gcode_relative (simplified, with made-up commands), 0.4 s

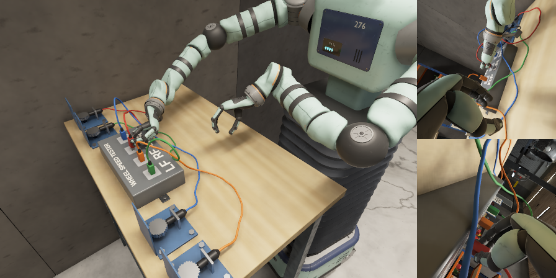R 702 -153 83, 93 20 -30, -20 98 4, 11, tips 11 26 104, 17 50 105, 2 50 104. L 455 -45 103, 37 12 -92, -88 35 -31, 30, tips 12 -18 104, 18 -61 105, 3 -61 106. Base. Camera 765 490 546, -34 -71 -61, -89 46 -3

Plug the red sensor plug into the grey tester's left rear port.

T1 G91 G1 X2.1 Y-5.9 Z-6.8 A0.0 B0.0 C0.0 S0.0
T1 M100 (thumb) 0.9 0.9 -0.4
T2 G91 G1 X0.1 Y0.3 Z-0.1 A0.0 B0.0 C0.0 S30.7
